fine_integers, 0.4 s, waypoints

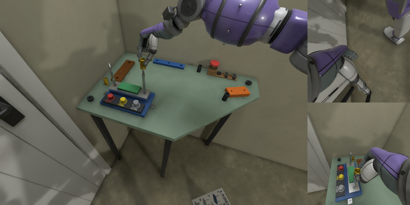R 596 -102 1017, -18 38 -91, 91 42 0, 7, tips 15 31 124, 15 62 126, 6 45 64, -10 43 57. L -34 331 404, -62 17 -76, -78 -7 62, 96, tips 15 12 123, 21 -106 124, 4 -106 125, -13 -107 122. Base. Head -16 50. Camera 162 -21 1306, 62 -17 -77, -27 -96 0
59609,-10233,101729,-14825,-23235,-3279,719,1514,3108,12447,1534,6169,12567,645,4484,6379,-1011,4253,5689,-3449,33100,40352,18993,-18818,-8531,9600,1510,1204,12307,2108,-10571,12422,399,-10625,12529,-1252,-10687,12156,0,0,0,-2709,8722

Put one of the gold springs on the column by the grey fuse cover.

59698,-10212,101114,-14868,-23079,-3378,0,1522,3434,12350,1630,5825,12472,647,4364,6824,-998,4150,6027,-3442,33080,40360,18993,-18821,-8530,9600,1510,1202,12308,2108,-10568,12423,399,-10622,12529,-1252,-10688,12155,12,9,0,-2719,8722
